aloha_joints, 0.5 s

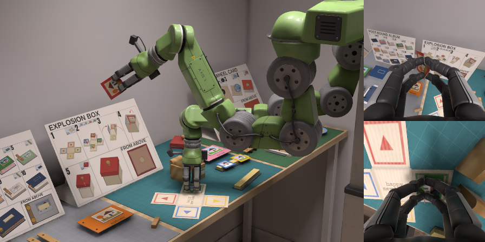R joints -30 13 52 23 39 -107 122, 511 81 17, -5 7 -100, 54 -84 -9, 0, tips 18 -5 146, 18 6 146, -18 6 146, -18 -6 146. L joints 17 -12 85 78 42 -119 128, 585 337 441, 80 19 -57, 23 -97 -1, 0, tips 19 6 146, 18 -6 145, -18 -5 145, -18 6 146. Torso joints 730. Base. Camera -547 1414 833, 60 -73 -32, -77 -63 -1
[0.288, -0.203, 1.487, 1.357, 0.741, -2.070, 2.241, 0.00, 0.019, 0.006, 0.146, 0.018, -0.006, 0.145, -0.018, -0.005, 0.145, -0.018, 0.006, 0.146, -0.531, 0.234, 0.913, 0.393, 0.681, -1.867, 2.125, 0.00, 0.018, -0.005, 0.146, 0.018, 0.006, 0.146, -0.018, 0.006, 0.146, -0.018, -0.006, 0.146, 0.730, 0.000, 0.000, 0.000]

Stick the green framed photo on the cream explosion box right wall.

[0.288, -0.198, 1.484, 1.353, 0.739, -2.068, 2.239, 0.00, 0.019, -0.010, 0.138, 0.019, 0.010, 0.137, -0.017, 0.009, 0.138, -0.018, -0.010, 0.138, -0.521, 0.250, 0.876, 0.403, 0.698, -1.863, 2.113, 0.00, 0.018, -0.002, 0.143, 0.018, 0.000, 0.142, -0.018, 0.000, 0.141, -0.018, 0.001, 0.141, 0.729, 0.000, 0.000, 0.000]
